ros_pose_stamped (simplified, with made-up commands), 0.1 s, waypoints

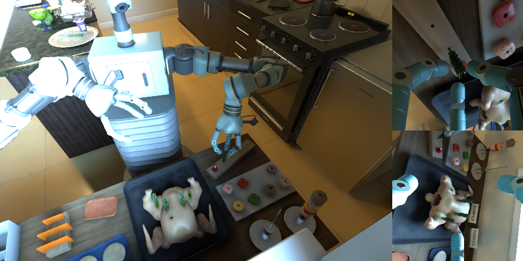R 397 42 281, 28 74 -62, 89 4 45, 100, tips 0 -58 147, 50 29 147, -50 29 147. L 409 314 93, 30 -16 -94, 82 55 17, 24, tips 0 21 146, 17 -10 146, -17 -10 146. Base. Camera 883 160 739, -67 7 -74, 15 99 -4
right_pose: {position: {x: 0.3971, y: 0.0424, z: 0.2812}, orientation: {x: -0.555, y: -0.708, z: -0.418, w: 0.129}}
right_gripper: {position: 0.0995}
right_thumb: {thumb_x: 0.0000, thumb_y: -0.0580, thumb_z: 0.1468}
right_index: {index_x: 0.0497, index_y: 0.0287, index_z: 0.1468}
right_middle: {middle_x: -0.0503, middle_y: 0.0287, middle_z: 0.1465}
left_pose: {position: {x: 0.4088, y: 0.3143, z: 0.0928}, orientation: {x: 0.474, y: 0.863, z: 0.002, w: 0.174}}
left_gripper: {position: 0.0244}
left_thumb: {thumb_x: 0.0000, thumb_y: 0.0207, thumb_z: 0.1459}
left_index: {index_x: 0.0174, index_y: -0.0098, index_z: 0.1459}
left_middle: {middle_x: -0.0173, middle_y: -0.0097, middle_z: 0.1460}
base: {forward: 0.0000, left: 0.0000, turn_left: 0.000}

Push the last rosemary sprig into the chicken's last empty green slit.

right_pose: {position: {x: 0.3969, y: 0.0419, z: 0.2813}, orientation: {x: -0.554, y: -0.707, z: -0.419, w: 0.131}}
right_thumb: {thumb_x: 0.0000, thumb_y: -0.0586, thumb_z: 0.1466}
right_index: {index_x: 0.0500, index_y: 0.0288, index_z: 0.1468}
right_middle: {middle_x: -0.0507, middle_y: 0.0288, middle_z: 0.1465}
left_pose: {position: {x: 0.4129, y: 0.3116, z: 0.0719}, orientation: {x: 0.475, y: 0.863, z: 0.002, w: 0.174}}
left_gripper: {position: 0.0236}
left_thumb: {thumb_x: 0.0000, thumb_y: 0.0215, thumb_z: 0.1471}
left_index: {index_x: 0.0179, index_y: -0.0105, index_z: 0.1469}
left_middle: {middle_x: -0.0178, middle_y: -0.0105, middle_z: 0.1470}
base: {forward: 0.0003, left: -0.0005, turn_left: -0.001}
